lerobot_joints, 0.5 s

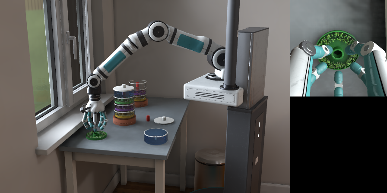R joints -36 60 73 0 47 89, 588 390 56, 1 1 -100, 61 -79 0, 49, tips 0 -33 147, 31 -10 146, 19 26 146, -19 26 147, -31 -10 147. Torso joints 662. Base. Camera -601 1783 713, 51 -82 -26, -85 -53 -1
{"j1.pos": -36.4, "j2.pos": 59.7, "j3.pos": 72.6, "j4.pos": 0.0, "j5.pos": 46.5, "j6.pos": 88.5, "grip.pos": 31, "thumb_x.pos": 0.0, "thumb_y.pos": -32.7, "thumb_z.pos": 146.6, "index_x.pos": 31.5, "index_y.pos": -9.9, "index_z.pos": 146.3, "middle_x.pos": 19.1, "middle_y.pos": 26.4, "middle_z.pos": 146.5, "ring_x.pos": -19.5, "ring_y.pos": 26.3, "ring_z.pos": 146.5, "little_x.pos": -31.3, "little_y.pos": -10.2, "little_z.pos": 146.6, "t1.pos": 661.9, "forward.pos": 0.0, "left.pos": 0.0, "turn_left.pos": 0.0}

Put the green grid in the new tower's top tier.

{"j1.pos": -36.3, "j2.pos": 60.9, "j3.pos": 71.1, "j4.pos": 0.2, "j5.pos": 47.7, "j6.pos": 88.4, "grip.pos": 31, "thumb_x.pos": 0.0, "thumb_y.pos": -32.5, "thumb_z.pos": 146.2, "index_x.pos": 31.6, "index_y.pos": -9.9, "index_z.pos": 146.2, "middle_x.pos": 19.1, "middle_y.pos": 26.6, "middle_z.pos": 146.4, "ring_x.pos": -19.4, "ring_y.pos": 27.1, "ring_z.pos": 146.5, "little_x.pos": -31.0, "little_y.pos": -10.2, "little_z.pos": 146.5, "t1.pos": 661.9, "forward.pos": 0.0, "left.pos": 0.0, "turn_left.pos": 0.0}
